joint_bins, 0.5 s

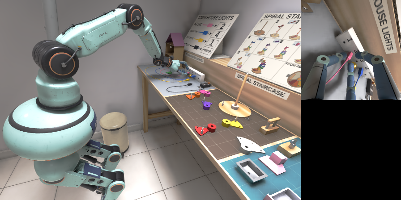R joints -30 53 78 54 -36 21, 705 307 42, 90 1 -44, 23 -86 45, 26, tips 0 -21 147, 18 11 147, -19 10 147. Torso joints 210. Base. Camera 131 -600 391, 27 82 -51, 95 -30 1

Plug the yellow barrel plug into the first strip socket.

137 92 184 100 141 151 48 128 128 128 128 128 128 128 128 128 128 128 128 128
